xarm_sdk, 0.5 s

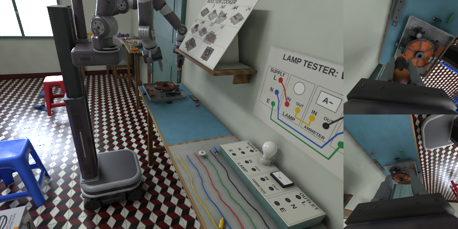R 311 -227 269, 30 33 -90, -95 18 -25, 48. L 553 54 218, 0 0 -100, -98 -19 0, 33. Base. Camera 40 -1300 603, 29 82 -49, 95 -31 5
right.set_servo_cartesian([311.0, -226.8, 268.9, -164.4, 21.3, -95.1])
right.set_gripper_position(437)
left.set_servo_cartesian([553.3, 54.1, 218.2, 179.8, 0.2, -79.1])
left.set_gripper_position(296)
base.move(0.0, 0.0, 0.0)

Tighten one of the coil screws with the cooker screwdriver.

right.set_servo_cartesian([311.0, -226.7, 268.9, -164.4, 21.3, -95.2])
left.set_servo_cartesian([553.4, 54.1, 209.8, 180.2, 0.5, -62.3])
left.set_gripper_position(207)
base.move(0.0, -0.1, 0.0)
